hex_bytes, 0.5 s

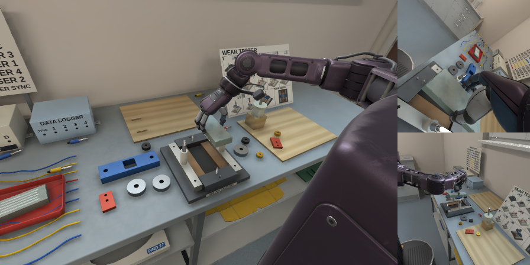R 66 358 498, 5 99 11, -91 9 -40, 48, tips 13 8 105, 20 68 105, 5 68 105, -8 35 47, -18 35 43. Base. Camera 514, 4 61 79, 100 -7 0

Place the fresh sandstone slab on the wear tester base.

8648D0B7080B7E2783978800800800800800800800800800800800800800800800800800800
